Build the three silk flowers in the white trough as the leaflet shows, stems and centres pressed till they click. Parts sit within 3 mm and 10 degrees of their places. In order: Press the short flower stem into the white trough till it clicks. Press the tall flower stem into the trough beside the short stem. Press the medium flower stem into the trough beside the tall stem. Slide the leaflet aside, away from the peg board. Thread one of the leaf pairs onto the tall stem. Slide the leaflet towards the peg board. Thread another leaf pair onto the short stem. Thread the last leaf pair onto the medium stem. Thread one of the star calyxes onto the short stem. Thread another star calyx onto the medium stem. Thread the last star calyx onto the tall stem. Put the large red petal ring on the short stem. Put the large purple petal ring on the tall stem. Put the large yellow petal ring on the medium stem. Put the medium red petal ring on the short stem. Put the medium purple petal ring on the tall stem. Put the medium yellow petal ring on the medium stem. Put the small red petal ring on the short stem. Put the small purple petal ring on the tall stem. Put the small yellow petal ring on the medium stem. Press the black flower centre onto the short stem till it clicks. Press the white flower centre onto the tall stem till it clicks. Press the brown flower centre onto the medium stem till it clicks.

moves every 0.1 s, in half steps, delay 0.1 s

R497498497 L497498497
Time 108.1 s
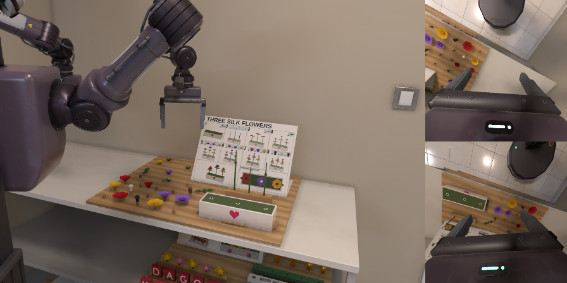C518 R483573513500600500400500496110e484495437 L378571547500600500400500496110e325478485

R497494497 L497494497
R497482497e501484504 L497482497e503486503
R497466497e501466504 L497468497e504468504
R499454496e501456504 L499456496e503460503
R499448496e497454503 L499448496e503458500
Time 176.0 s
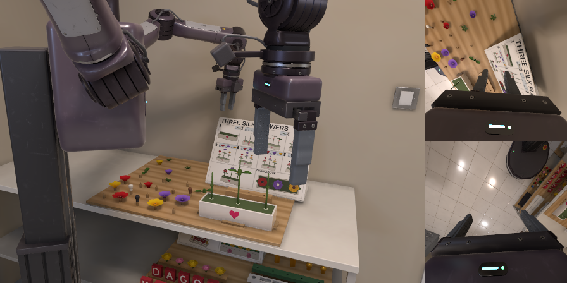C518 R528547364500600500474500597110e455469346 L521577609493600504565501576036e458495576

L492528586496456490500
L493526574498462490500
L496522557498470493500
L497518541500480494500
L498512523501488496500
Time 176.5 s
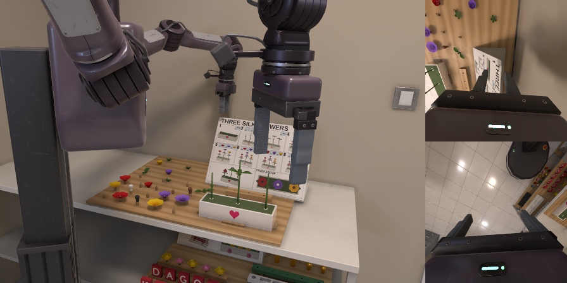C518 R528547365500600500474500597110e454469346 L520584626499600500541500591036e465504575

L496506510500492497500
L497502503
hold
hold
hold
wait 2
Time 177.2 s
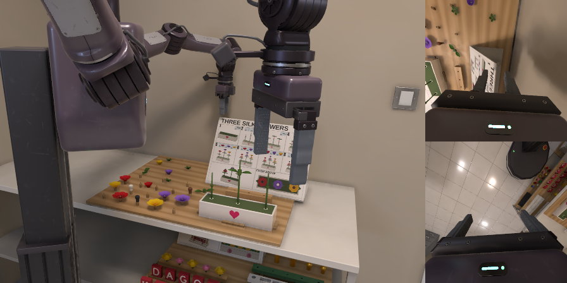C518 R528547365500600500474500597110e455469346 L520585627500600500538500593036e466505575

L497496494
hold
L497498494
hold
hold
L497512494500500500497
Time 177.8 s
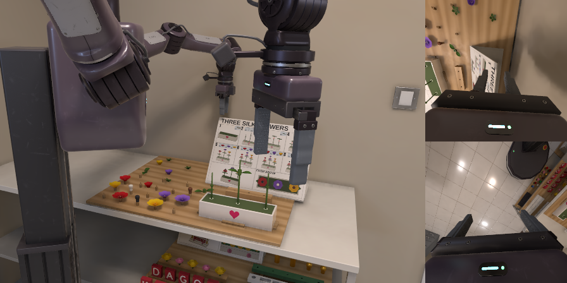C518 R528547365500600500474500597110e455469346 L520585627500600500538500593036e465505576

L494526492
L494530492
L496526496500500500497
L497514497
L497504497500500500497
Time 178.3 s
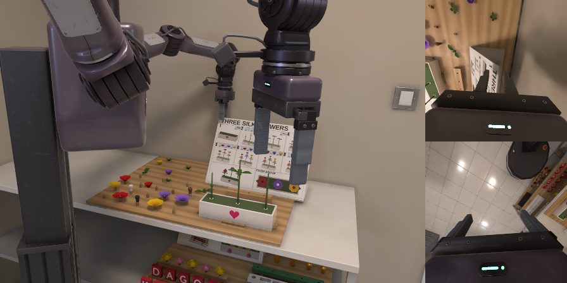C518 R528547365500600500474500597110e455469346 L519592626500600500538500593031e464508577

hold
L497496497500500500497
hold
L497498497500500500497
hold
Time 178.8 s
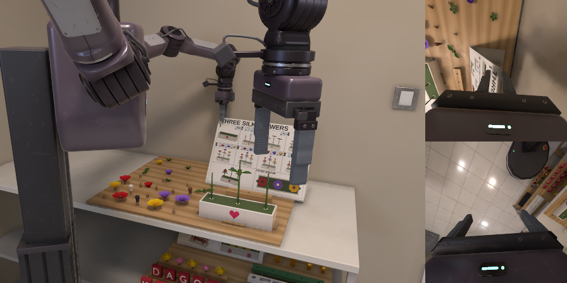C518 R528547364500600500474500597110e455469346 L519592626500600500538500593022e464508577

L499498499500500500497
hold
L498498496501500499497
hold
L497498497500500500497
